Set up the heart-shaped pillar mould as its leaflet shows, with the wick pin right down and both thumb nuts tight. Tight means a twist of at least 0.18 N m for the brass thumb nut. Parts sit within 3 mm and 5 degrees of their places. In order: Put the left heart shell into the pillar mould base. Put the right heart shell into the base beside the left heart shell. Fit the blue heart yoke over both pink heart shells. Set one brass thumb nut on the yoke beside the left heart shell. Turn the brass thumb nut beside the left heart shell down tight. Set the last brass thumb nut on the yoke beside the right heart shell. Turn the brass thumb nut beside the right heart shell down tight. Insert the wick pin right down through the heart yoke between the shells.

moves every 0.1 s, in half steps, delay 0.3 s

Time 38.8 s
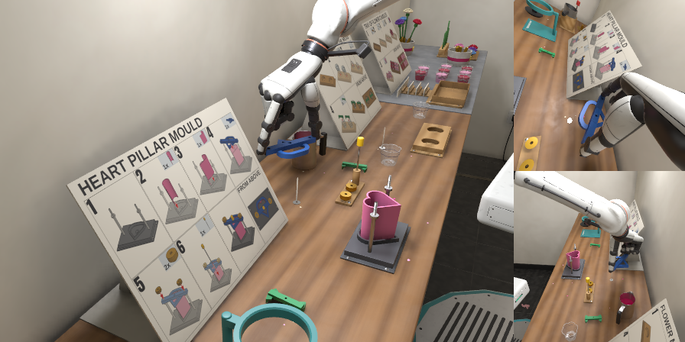C527 R518598486500600499408499461094t521489676i521644677m509563589r485561580l469560572e638497484

R522466478502538499500
R522470478502536499500
R522476478502534499500
R524480479502534499500
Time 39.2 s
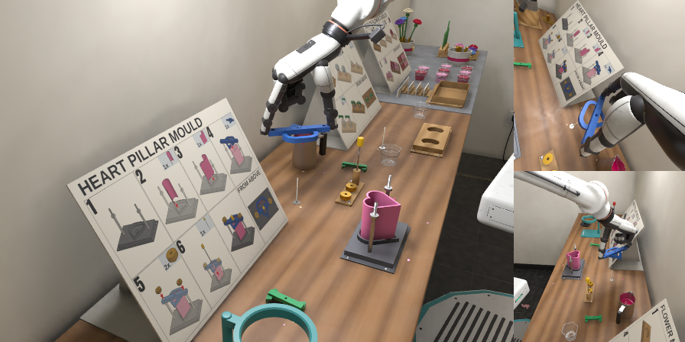C527 R522590482499600499401499488094t521489676i521644677m509563589r485561579l469560572e651492478

R524482477502536499500
R524488477502536499500
R524492477502538499500
R527496474502542499500
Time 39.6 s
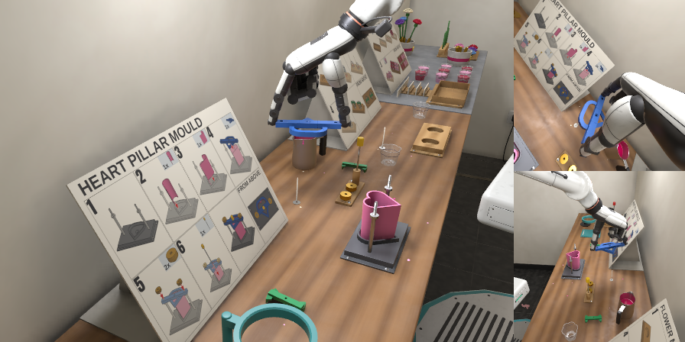C527 R527586477499600499401499515094t521489676i521644677m509563589r485561579l469560572e659490475

R530498468502546499500
R533498465502552499500
R536498463503554497500
R536498463503554497500
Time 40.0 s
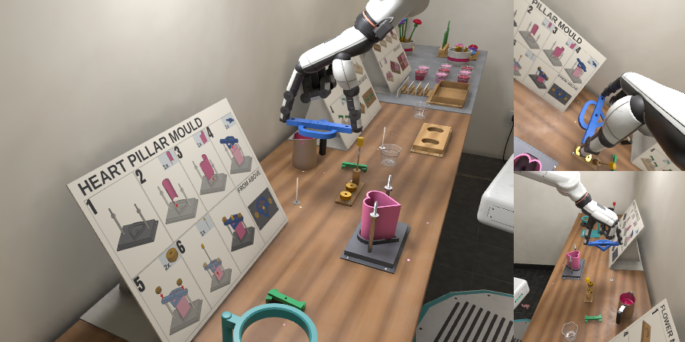C527 R532585470498600499411499546094t521489676i521644677m509563589r485561579l469560572e663490474

R538498462503556497500
R538502464501556496500
R536502461501558496500
R536504461501556496500
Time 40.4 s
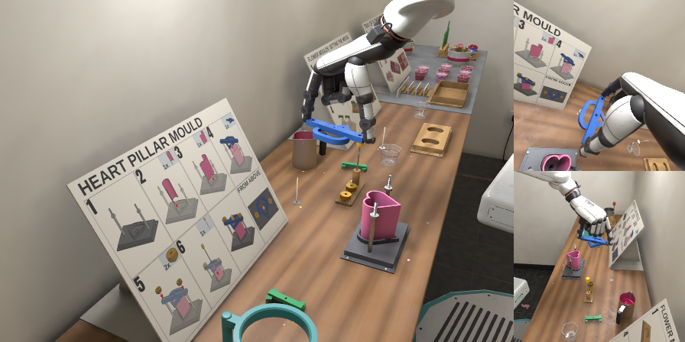C527 R540584462498600500438499578094t521489676i521644677m509563589r485561579l469560572e659490471

R536506461501556496500
R536512463501556496500
R536520463499556496500
R535532465499556496500
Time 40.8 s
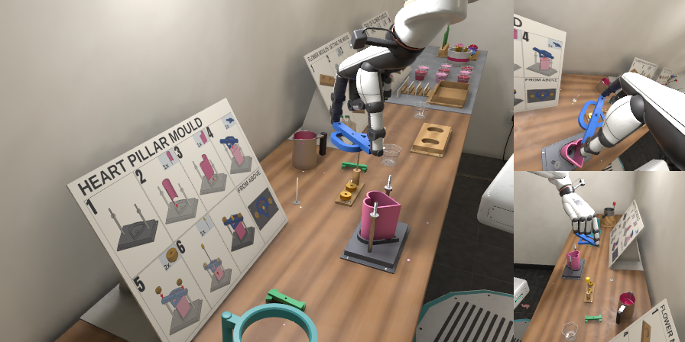C527 R547585453497600500477499597094t521489676i521644677m509563589r485561579l469560572e651492465

R535542467499556496500
R530546470499552496500
R525544473499546496500
R519536480499534496500
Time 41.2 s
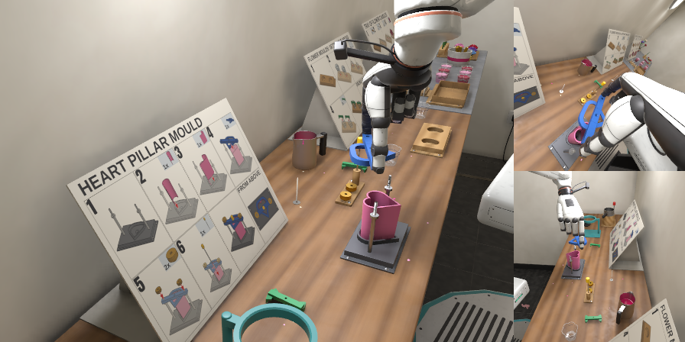C527 R555591445498600501519500598094t521489676i521644677m509563589r485561579l469560572e641497458

R515524487499522498500
R510512494499512498500
hold
R502502500
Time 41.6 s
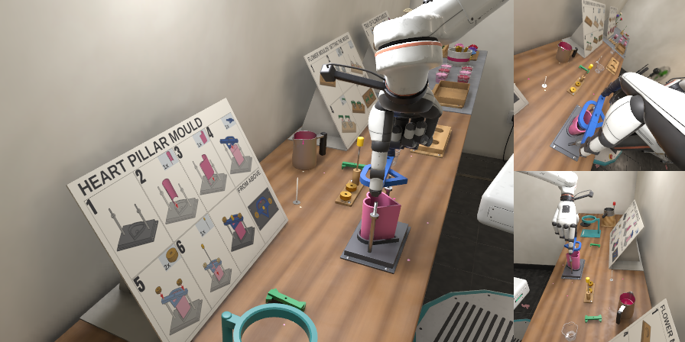C527 R559599441499600501544499590094t521489676i521644677m509563589r485561579l469560572e635500454

R502500500498500500500
hold
hold
hold
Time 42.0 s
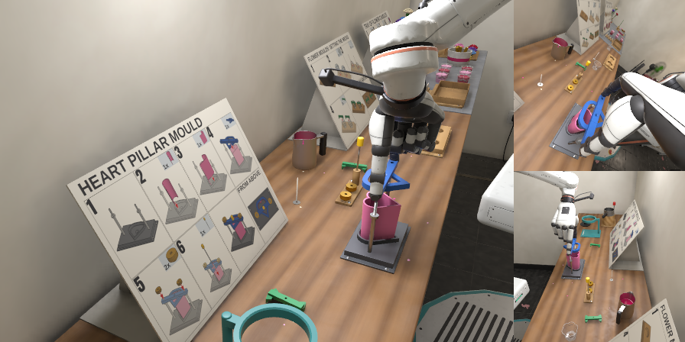C527 R559600440500600501546500589094t521489676i521644677m509563589r485561579l469560572e634501454

hold
hold
R500500502
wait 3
R501508502501500502500
